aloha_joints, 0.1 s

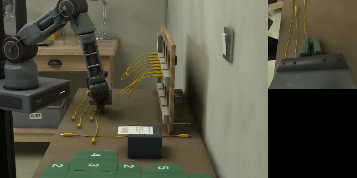R joints -2 49 118 59 66 14, 360 158 31, -39 77 -51, 89 45 0, 11. Torso joints 503. Base. Camera 1282 -1488 568, -41 88 -25, 91 42 1
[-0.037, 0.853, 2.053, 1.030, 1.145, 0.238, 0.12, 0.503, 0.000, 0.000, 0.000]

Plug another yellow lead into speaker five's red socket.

[0.006, 0.783, 2.080, 1.049, 1.165, 0.329, 0.00, 0.503, 0.000, 0.000, 0.000]
